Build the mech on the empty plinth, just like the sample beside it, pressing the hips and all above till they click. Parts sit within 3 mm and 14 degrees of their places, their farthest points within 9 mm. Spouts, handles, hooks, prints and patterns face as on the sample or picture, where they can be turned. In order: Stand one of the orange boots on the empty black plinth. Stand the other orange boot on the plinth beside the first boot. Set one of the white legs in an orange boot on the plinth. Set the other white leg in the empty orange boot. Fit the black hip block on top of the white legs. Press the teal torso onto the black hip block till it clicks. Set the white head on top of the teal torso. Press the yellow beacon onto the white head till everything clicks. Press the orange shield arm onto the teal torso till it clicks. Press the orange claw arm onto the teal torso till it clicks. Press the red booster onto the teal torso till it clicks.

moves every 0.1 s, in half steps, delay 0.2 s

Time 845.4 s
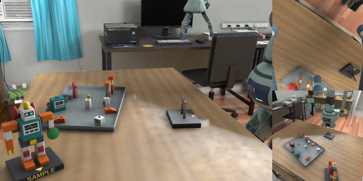C520 R564544559500600500522500403142t500418647i571541647m429541647e634435535

hold
B500500502
B500499507
B501499514
B502499522
B502498528
B502497535
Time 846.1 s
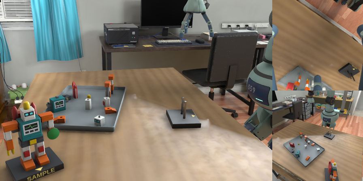C520 R563544557500600500525500403142t500418647i571541647m429541647e633435535

B502497542
B503496548
B504496554
B504496559
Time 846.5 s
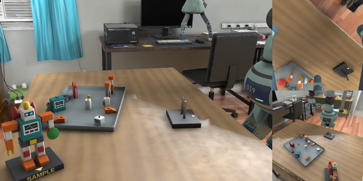C520 R560544548500600500536500407142t500418647i571541647m429541647e632435535

B504496564
B504495567
B505495572
B505494576
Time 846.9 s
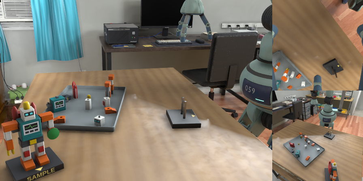C520 R556544533500600500552501415142t500418647i571541647m429541647e630435533

B505494579
B505494580
B505494583
B506494584
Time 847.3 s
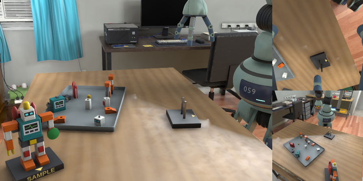C520 R556544514500600500571501429142t500418647i571541647m429541647e628435531

B506494585
B506494584
B505495583
B505495581
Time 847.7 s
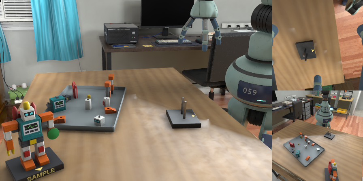C520 R561544494499600500586501449142t500418647i571541647m429541647e626435528

B505494580
B505494576
B505495574
B505495571
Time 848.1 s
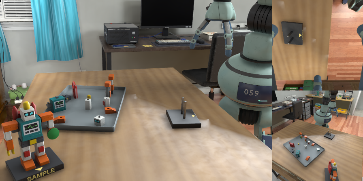C520 R571544476499600500596501472142t500418647i571541647m429541647e626435525

B504495565
B504495562
B504496556
B503497550
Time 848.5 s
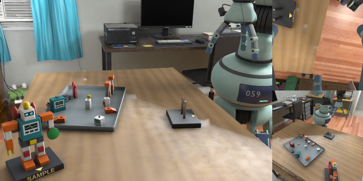C520 R583544463499600500600501493142t500418647i571541647m429541647e626435522

B503497545
B502497539
B502497532
B501498525
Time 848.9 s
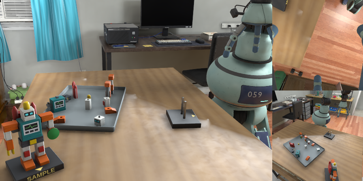C520 R593544455499600500600501507142t500418647i571541647m429541647e626435520

B501499517
B501500510
hold
hold
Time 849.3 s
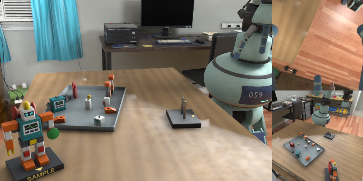C520 R597544452500600500599500514142t500418647i571541647m429541647e627435520

hold
hold
hold
R485496506500504500500t500507500i494497500m506497500
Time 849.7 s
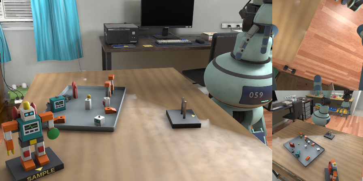C520 R598544452500600500599500514142t500418647i571541647m429541647e627435520

R469494515500510500500t500512500i490494500m510494500
R444498526500518500500t500511500i490494500m510494500
R424506534500526500500t500509499i491495499m509495499
R413512539500534500500t500506500i491495500m509495500
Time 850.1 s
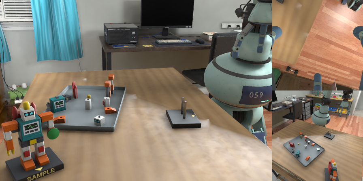C520 R591543455500600500600500507127t500429647i562536647m438536647e626435520

R409516541502540501500t500505500i490495500m510495500
R408516543501544503500t500505500i490494500m510494500
R409518541501546503500t500507500i490494500m510494500
R409518541502550501500t500508500i490494500m510494500
